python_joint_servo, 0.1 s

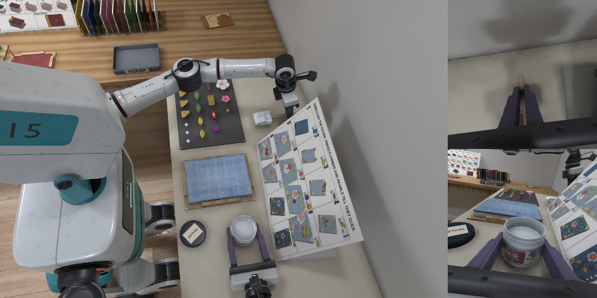R joints 74 64 -93 100 -21 49 -95, 443 -103 17, 2 95 -31, 100 -2 0, 78. L joints 97 23 -91 34 -90 79 10, 714 301 38, 29 -1 -96, -2 -100 1, 11. Torso joints 205. Base. Camera 319 -290 898, 12 48 -87, 98 -18 3
right.servo_j([1.296, 1.114, -1.617, 1.754, -0.362, 0.847, -1.655])
right.gripper.move(0.078)
left.servo_j([1.685, 0.402, -1.595, 0.599, -1.572, 1.373, 0.179])
left.gripper.move(0.011)
torso.move(0.205)
base.move(0.000, 0.000, 0.000)

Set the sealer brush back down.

right.servo_j([1.299, 1.115, -1.619, 1.754, -0.365, 0.846, -1.650])
right.gripper.move(0.069)
left.servo_j([1.649, 0.372, -1.598, 0.545, -1.576, 1.340, 0.168])
left.gripper.move(0.000)
